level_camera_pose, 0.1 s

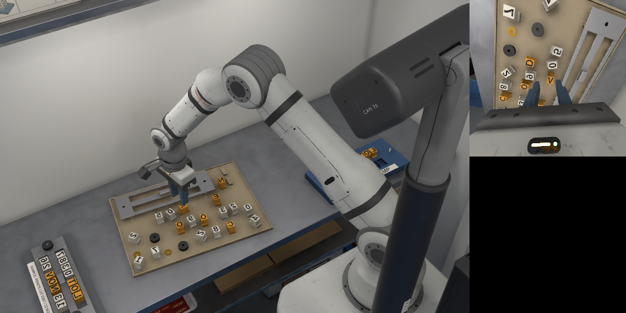R -194 1074 999, 1 100 0, -69 0 73, 32. Base. Camera 1159, -3 68 73, 100 4 0
R452769500501600500431500573032 B500500500

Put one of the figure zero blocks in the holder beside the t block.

R445773498500600500430500572032
